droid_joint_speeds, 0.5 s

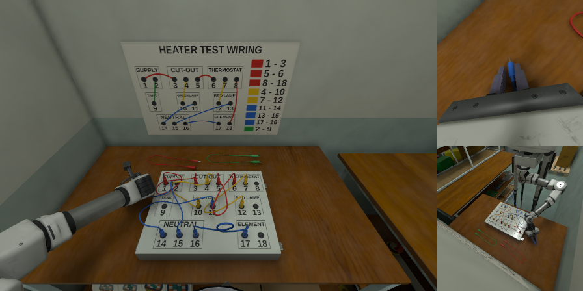R joints -85 96 114 114 147 66 -103, 710 364 15, 46 58 -67, 79 -62 0, 20. Torso joints 672. Base. Head 0 39. Camera 255 0 615, 78 0 -63, 0 -100 0

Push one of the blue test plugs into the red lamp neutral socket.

[0.00, 0.00, 0.00, 0.00, 0.00, 0.00, 0.00, 1.00, 0.000, 0.000, 0.000, 0.000, 0.00, 0.00]
